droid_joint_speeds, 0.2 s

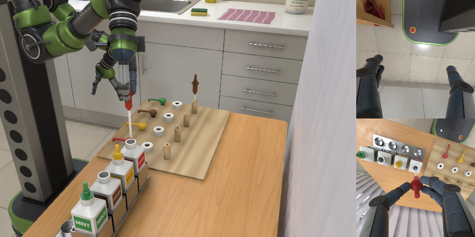R joints 12 17 110 -33 -102 -136, 536 -374 1047, -1 2 -100, -34 94 2, 19, tips 0 -18 144, 12 17 146, -12 18 146. L joints 1 -33 96 0 -103 -1, 122 222 696, 0 0 -100, -100 0 0, 126, tips 0 75 145, 12 -74 147, -12 -74 147. Torso joints 702. Base. Camera 871 -1015 1394, -27 82 -50, 95 31 1

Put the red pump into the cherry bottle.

[0.00, -0.13, -0.13, 0.02, 0.22, 0.15, 0.97, 0.000, 0.000, 0.000, 0.000, 0.000, 0.000, 0.000, 0.000, 0.000, 0.00, 0.00, 0.00, 0.00, 0.00, 0.00, 0.00, 0.000, 0.000, 0.000, 0.000, 0.000, 0.000, 0.000, 0.000, 0.000, 0.000, 0.000, 0.000, 0.00]
